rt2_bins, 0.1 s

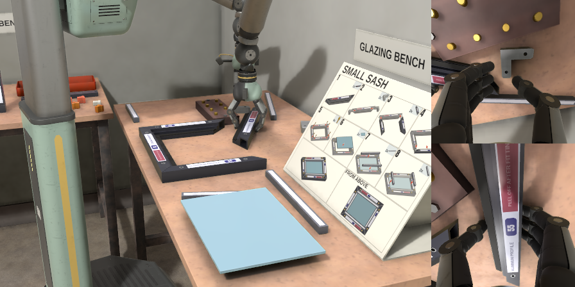R 481 -143 18, 1 -2 -100, 75 -66 2, 49, tips 0 -35 144, 23 32 147, 0 32 146, -23 32 146. L 568 20 75, -1 0 -100, 55 83 0, 30, tips 0 24 145, 23 -23 147, 0 -24 146, -23 -23 146. Base. Camera -388 -1460 548, 46 81 -35, 87 -50 -1

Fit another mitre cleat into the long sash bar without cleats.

0 128 128 128 128 128 128 187 128 128 128 128 128 128 128 128 128 128 128 128 130 128 124 128 128 131 194 128 128 128 128 128 128 128 128 128 128 128 128 128 128 128
